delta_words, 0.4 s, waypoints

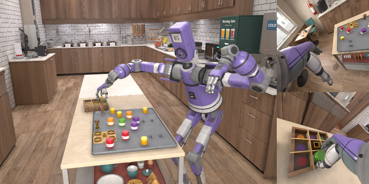R -301 562 1842, 0 100 0, -93 0 38, 49, tips 15 14 124, 24 79 125, 6 79 125, -10 41 65. L 400 332 1229, 0 100 0, 75 0 66, 96, tips 15 12 123, 21 -106 124, 4 -106 125, -13 -107 122. Base. Camera 632, 0 27 96, 100 2 0

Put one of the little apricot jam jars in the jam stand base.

R right 41 up 28 near 49 ccw 3 open 3t500498500i500502500m500501500r500500500 L right 0 B500500500
